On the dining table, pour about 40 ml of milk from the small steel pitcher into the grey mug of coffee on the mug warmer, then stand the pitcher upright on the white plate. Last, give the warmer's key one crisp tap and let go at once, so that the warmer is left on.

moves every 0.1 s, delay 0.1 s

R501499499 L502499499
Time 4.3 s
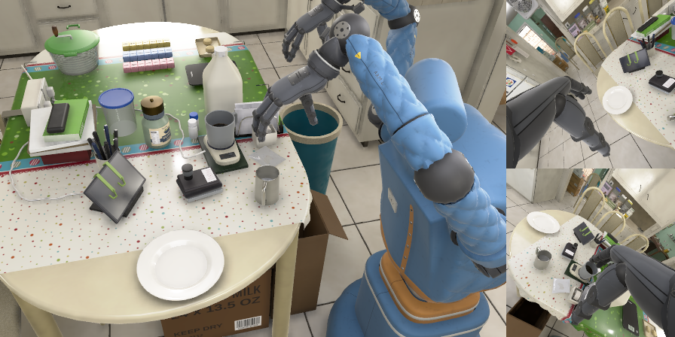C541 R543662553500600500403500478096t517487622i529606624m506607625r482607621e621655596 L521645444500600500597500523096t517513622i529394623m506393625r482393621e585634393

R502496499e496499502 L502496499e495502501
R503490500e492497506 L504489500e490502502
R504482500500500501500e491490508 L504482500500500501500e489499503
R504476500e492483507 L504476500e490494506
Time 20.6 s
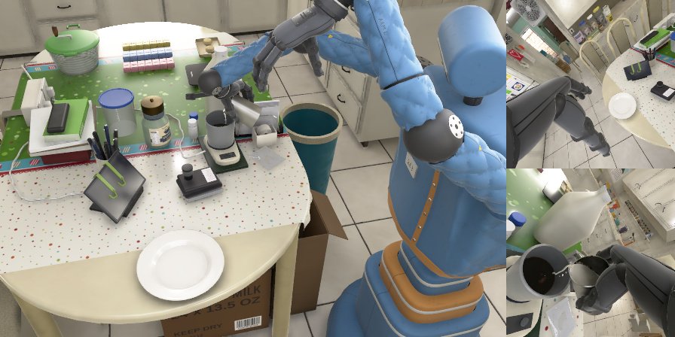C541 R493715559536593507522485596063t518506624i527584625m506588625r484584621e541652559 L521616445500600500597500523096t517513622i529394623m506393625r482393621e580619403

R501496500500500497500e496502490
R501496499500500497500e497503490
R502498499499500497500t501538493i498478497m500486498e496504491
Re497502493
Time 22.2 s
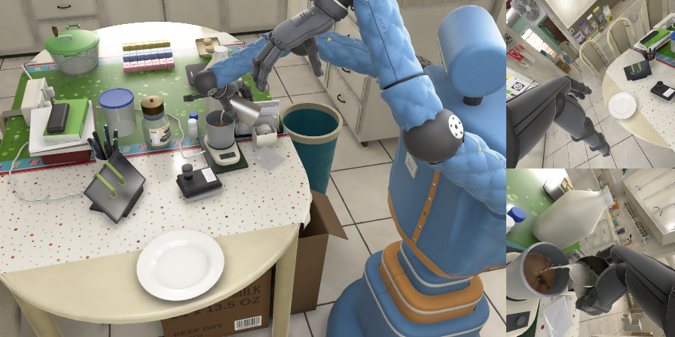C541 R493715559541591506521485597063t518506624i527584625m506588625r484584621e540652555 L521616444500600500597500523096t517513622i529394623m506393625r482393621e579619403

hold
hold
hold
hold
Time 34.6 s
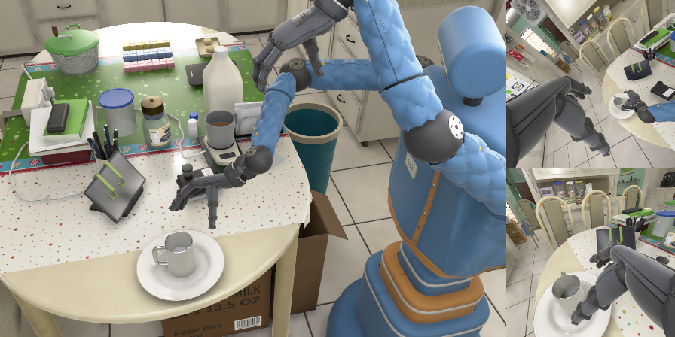C541 R466723452464574443414498551096t517487622i529606623m506607624r482607621e535669536 L521616444500600500597500523096t517513622i529394623m506393625r482393621e579619403

hold
hold
hold
Rt505503501i500502499m500501500
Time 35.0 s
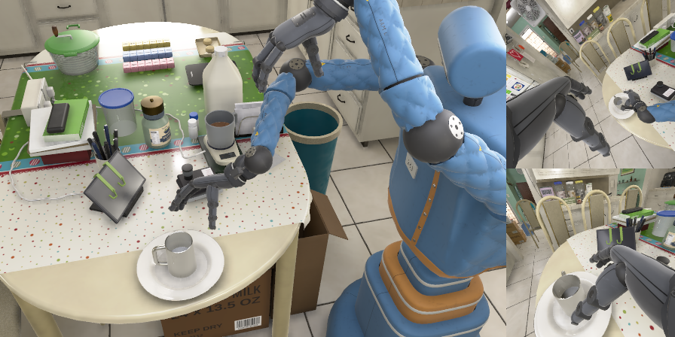C541 R466723452464574443414498551096t517487622i529606623m506607624r482607621e535669536 L521616444500600500597500523096t517513622i529394623m506393625r482393621e579619403

Rt533523502i501513494m500508499r500503499
Rt556553490i502522487m500519496r499511496
Rt552579469i503527481m500531489r497526486
Rt515587454i503522481m500530485r497528481
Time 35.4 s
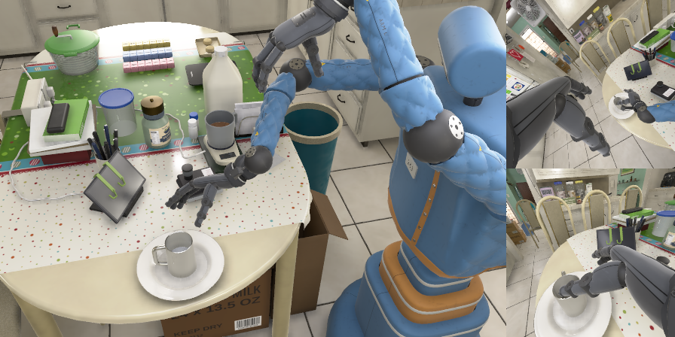C541 R466723452464574443414498551083t565523619i531623614m506622622r481616619e535669536 L521616444500600500597500523096t517513622i529394623m506393625r482393621e579619403

Rt486563463m500524483r498523482
Ri501506493m500513488r499511489
Rt489509496i500499502m500505495
Rt496494506i497477519m500479514r501492507
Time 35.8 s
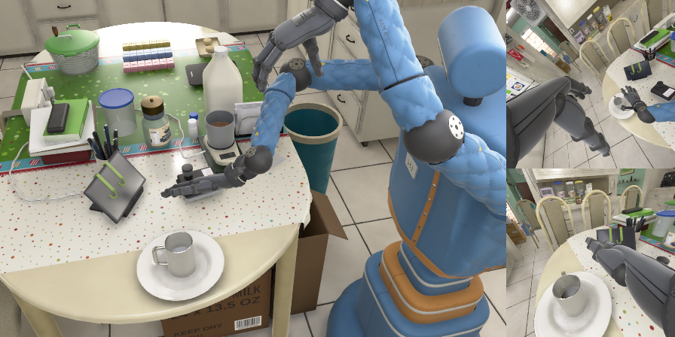C541 R466723452464574443414498551031t566598576i533641598m506651604r478643599e535669536 L521616444500600500597500523096t517513622i529394623m506393625r482393621e579619403

Rt492480512i494445530m500433521r504456521
Rt481467511i492425522m500403489r508413504
Rt470458502i493432505m500424459r507414465
Rt472465495m500464454r504449448
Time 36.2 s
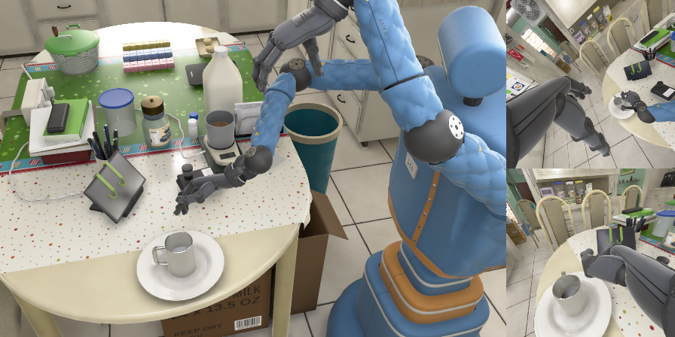C541 R466723452465574443414498551000t549574588i526575629m506563611r485570614e535669536 L521616444500600500597500523096t517513622i529394623m506393625r482393621e579619403

Rt482479494m500491476
Ri500497499
Rt489496496i500504501m500499498
R502499504501501500500t490497494i500505502m500500499
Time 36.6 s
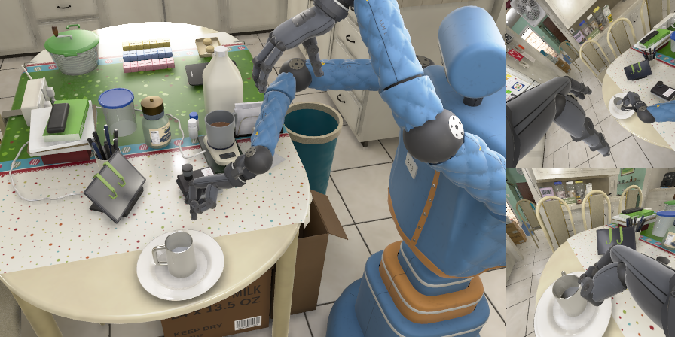C541 R466723452464574443414498551000t535548586i523539621m506544576r487540568e535669536 L521616444500600500597500523096t517513622i529394623m506393625r482393621e579619403

R505499512504502500500t490496496
R507498523507504499500t490497494
R510498534510506499500t490496496e502490514
R512499542512507499500t491496494e503488518
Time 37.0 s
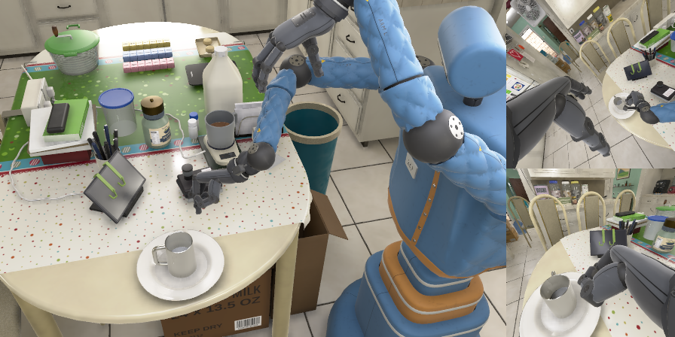C541 R468723460462578450417495555000t535547586i523535618m506544575r487540567e535668539 L521616444500600500597500523096t517513622i529394623m506393625r482393621e579619403

R513500546513508498500t491496496i501510504e503490518
R513500547513509498500t491496495e504490518
R513499546514509499500t492496496
R513500547514508498500t497499497i500504502
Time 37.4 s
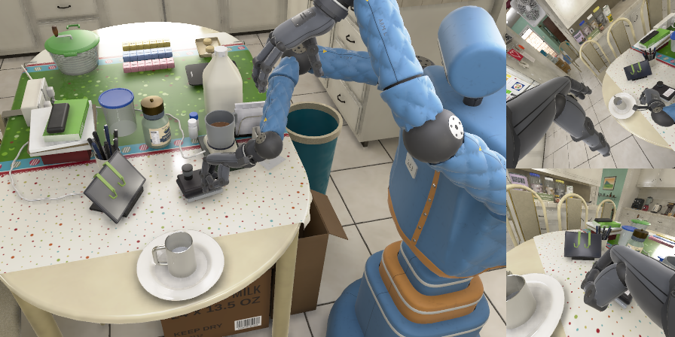C541 R472724481459586471424485563000t528543582i523544622m506544575r487540567e536663548 L521616444500600500597500523096t517513622i529394623m506393625r482393621e579619403

R513500547514508498500t498500498e505494516
R512500547514509498500t498501499e505493514
R512500547514509499500e505494513
R513501547514509499500t499501499i500499500
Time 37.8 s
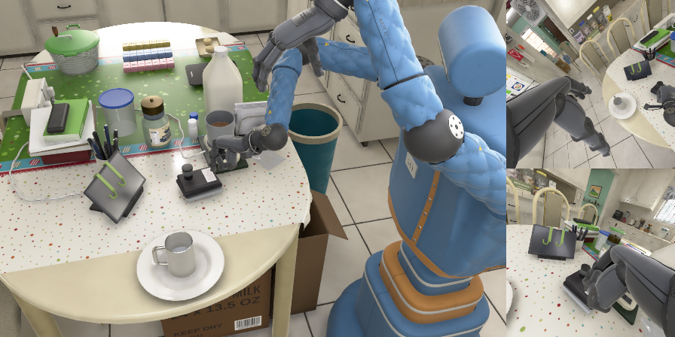C541 R477724500459591492430474567000t525542581i523546623m506544575r487540567e539660556 L521616444500600500597500523096t517513622i529394623m506393625r482393621e579619403

R513500546514509498500
R513500546514508498500i500500501
R512500547514508498500t499501500e506497513
R512504545513508499500e504499508
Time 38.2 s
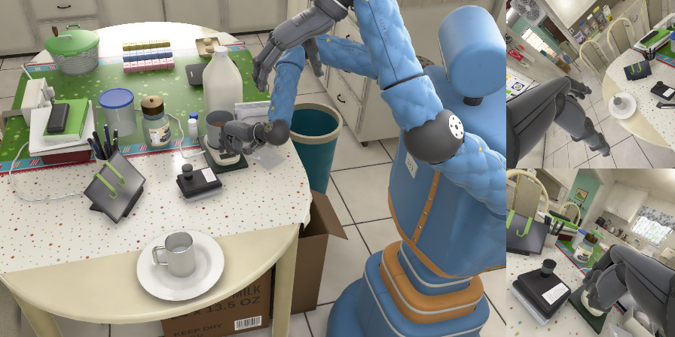C541 R482725522461591516438461569000t524543581i523546624m506544575r487540567e542659563 L521616444500600500597500523096t517513622i529394623m506393625r482393621e579619403

R511509542513508499500
R509517534511507499500
R507524522507505499500
R504525511
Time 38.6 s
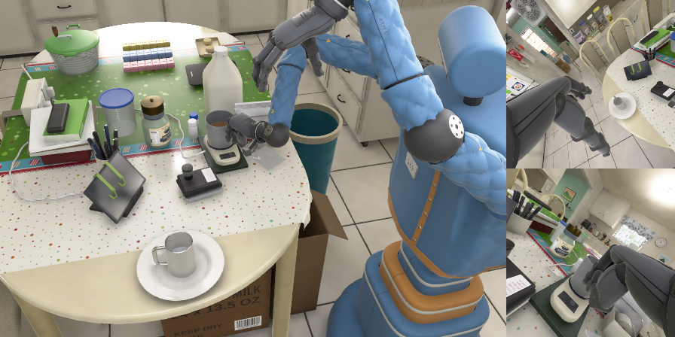C541 R486730541465586536445450567000t523543581i523547624m506544575r487540567e543660567 L521616444500600500597500523096t517513622i529394623m506393625r482393621e579619403

R502521504501501500500
R502513500
hold
R501499499
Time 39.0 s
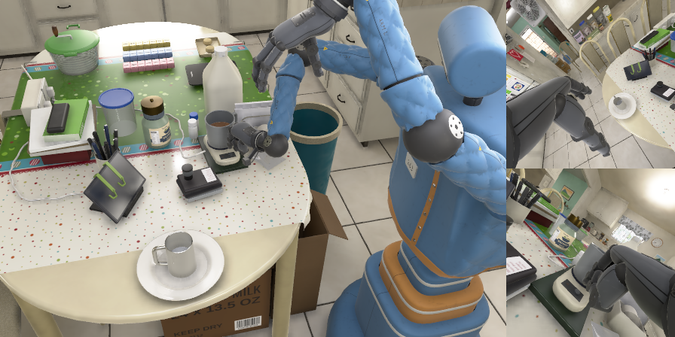C541 R487740544466585540447448567000t523543581i523547624m506544575r487540567e542667566 L521616444500600500597500523096t517513622i529394623m506393625r482393621e579619403

hold
hold
hold
hold
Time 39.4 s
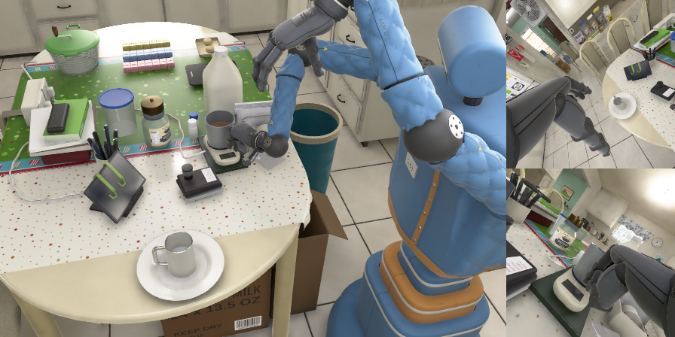C541 R487740544466585540447448567000t523543581i523547624m506544575r487540567e542667566 L521616444500600500597500523096t517513622i529394623m506393625r482393621e579619403

hold
R501502500501500500500
R501506500
R501509499
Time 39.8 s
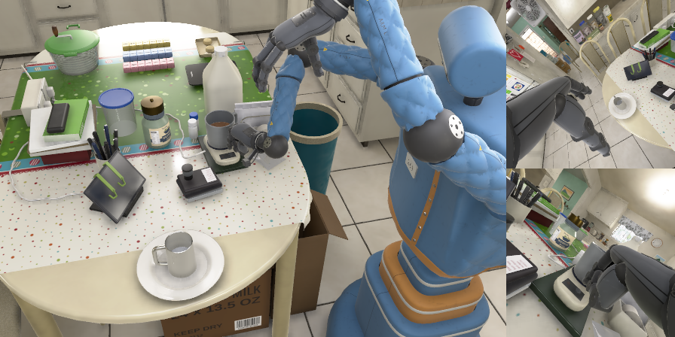C541 R487741544467585540447448567000t523543581i523547624m506544575r487540567e542667566 L521616444500600500597500523096t517513622i529394623m506393625r482393621e579619403

R501509499500499501500e500513499
R501510499
R502508500
R501499499500500500500
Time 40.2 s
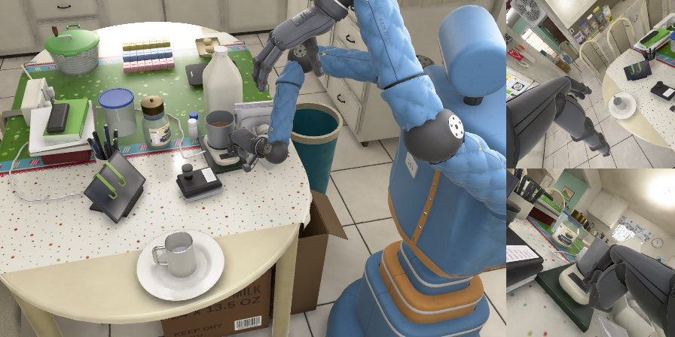C541 R487746544466585540447447566000t523543581i523547624m506544575r487540567e542672565 L521616445500600500597500523096t517513622i529394623m506393625r482393621e579619403

R501489499
R501477499
R502467499
R503459495e503478505
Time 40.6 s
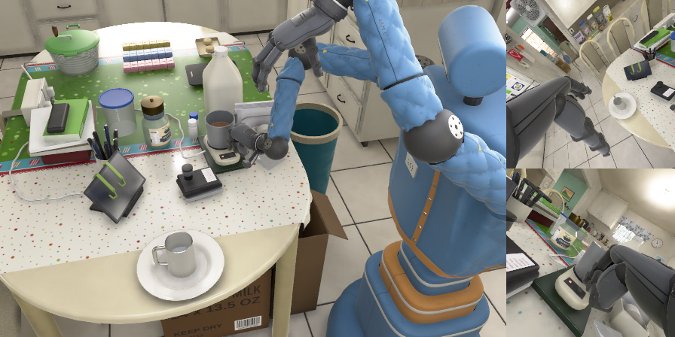C541 R487740544466585540447447566000t523543581i523547624m506544575r487540567e543670567 L521616444500600500597500523096t517513622i529394623m506393625r482393621e579619403

R505453491e503475504
R507451486e502476500
R509454483e500476494
R509461483e499478491
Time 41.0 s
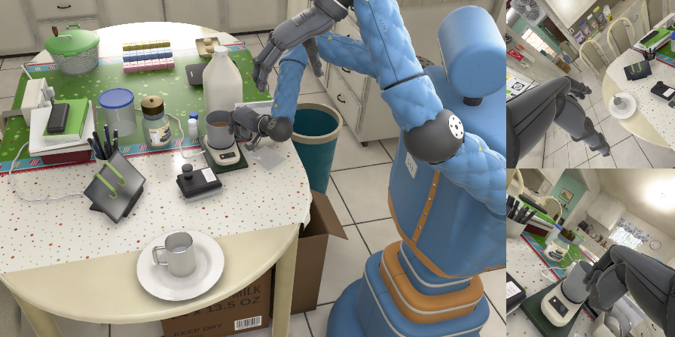C541 R489723541466585540447447566000t523543581i523547624m506544575r487540567e544660569 L521616444500600500597500523096t517513622i529394623m506393625r482393621e579620403

R507470486e499484492
R504483493
R502494497
hold
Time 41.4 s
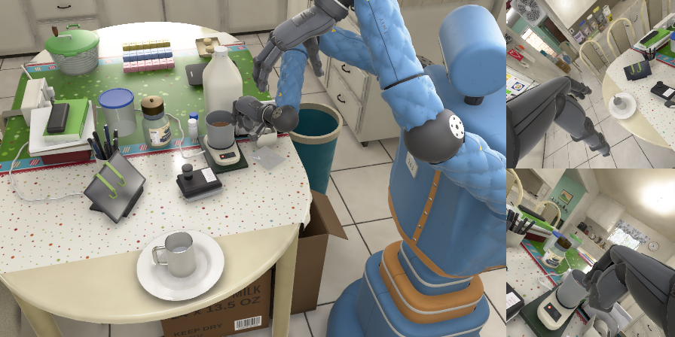C541 R491710535466585540447447566000t523543581i523547624m506544575r487540567e545652567 L521616444500600500597500523096t517513622i529394623m506393625r482393621e579619402

hold
Ri500501500
Rt500501507i501509503m500500504r500500501
Rt498492528i502524505m500505522r500499513
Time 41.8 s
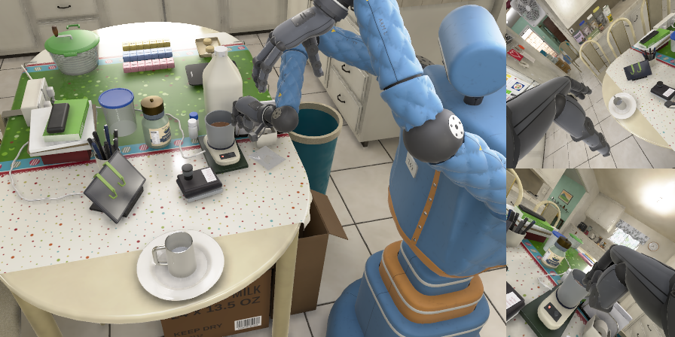C541 R491710535466585540447447566000t523543581i524547624m506544575r487540567e545652567 L521616444500600500597500523096t517513622i529394623m506393625r482393621e579619402

Rt495468541i504543503m500528542r500508537
Rt495450532i505547497m500552541r497544551
Rt496454513m500550524r495561538
Ri502518495m500531507r496549514
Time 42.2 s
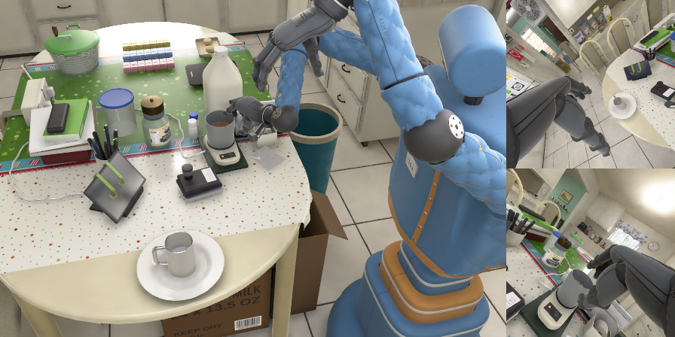C541 R491710535466585540447447566066t518505625i528594627m506582623r486565617e545652567 L521616444500600500597500523096t517513622i529394623m506393625r482393621e579619402

Rt499489497m500517500
Rr499512498
hold
Rt500499500
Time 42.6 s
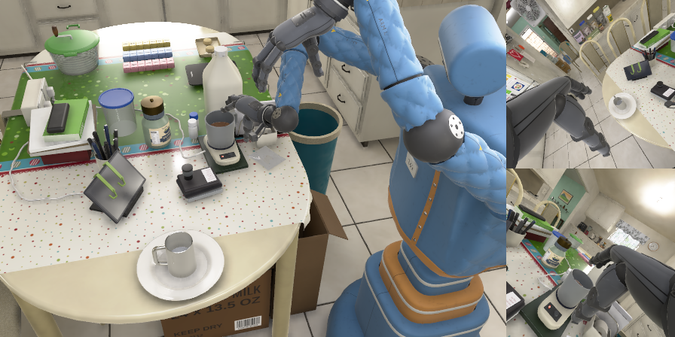C541 R491710535466585540447447566096t517488622i529602625m506606625r483602622e545652567 L521616444500600500597500523096t517513622i529394623m506393625r482393621e579619402

hold
hold
hold
hold
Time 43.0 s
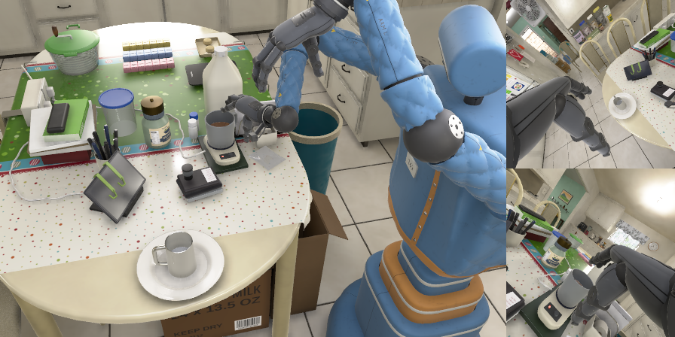C541 R491710535466585540447447566096t517487622i529602625m506607625r482606621e545652567 L521616444500600500597500523096t517513622i529394623m506393625r482393621e579619402

hold
hold
hold
hold
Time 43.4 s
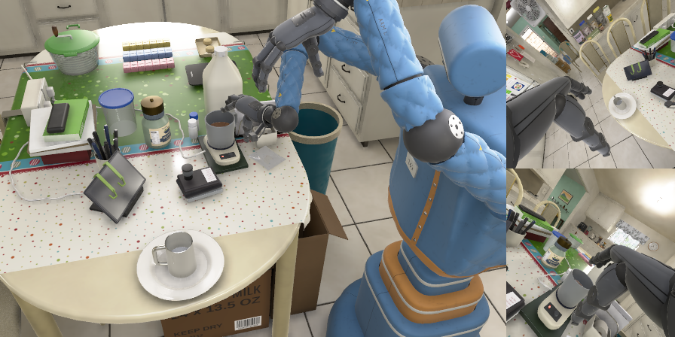C541 R491710535466585540447447566096t517487622i529602625m506607625r482606621e545652567 L521616444500600500597500523096t517513622i529394623m506393625r482393621e579619402

hold
hold
hold
hold
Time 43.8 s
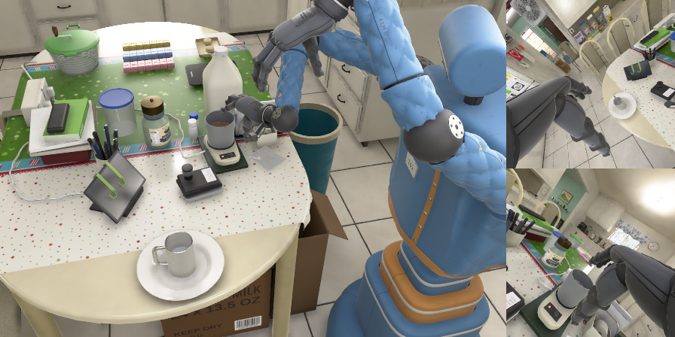C541 R491710535466585540447447566096t517487622i529602625m506607625r482606621e545652567 L521616444500600500597500523096t517513622i529394623m506393625r482393621e579619402

hold
hold
hold
hold
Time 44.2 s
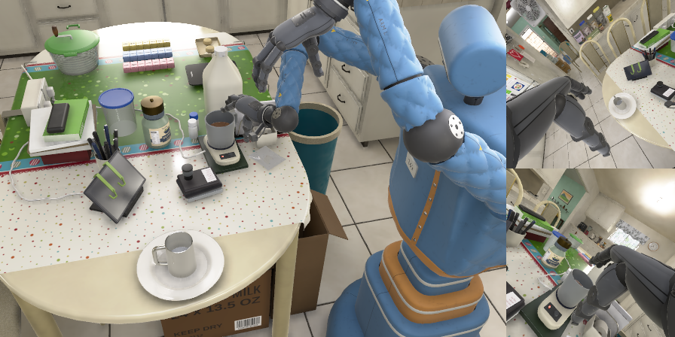C541 R491710535466585540447447566096t517487622i529602625m506607625r482606621e545652567 L521616444500600500597500523096t517513622i529394623m506393625r482393621e579619402

done
